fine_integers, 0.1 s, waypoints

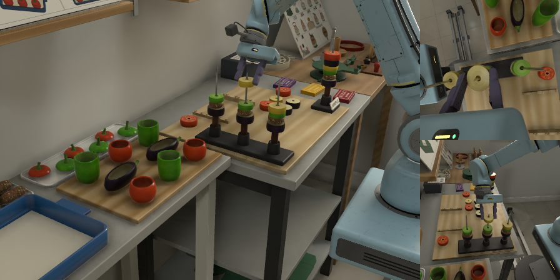R 523 2 213, 1 61 -79, 100 -3 -1, 40. Camera -20 1098 636, 45 -78 -45, -86 -51 2
52325,173,21299,-18705,-18140,-6360,4013

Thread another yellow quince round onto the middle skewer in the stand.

52319,207,16713,-18654,-18205,-6334,3939
